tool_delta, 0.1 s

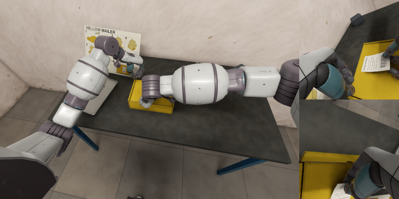R 18 615 477, 26 52 81, -57 76 -31, 10, tips 21 49 152, 30 64 154, 6 95 153. L -78 575 588, 0 100 0, -86 0 -50, 5, tips 21 -45 153, 30 -71 155, 5 -71 154. Base. Head 11 54. Camera 1518, 0 81 58, 100 0 0

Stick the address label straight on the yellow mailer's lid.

R500502501500500500496t500504499i500497498m500500500 L500500500500500500501t500500500i500499501m500500500 B500500500
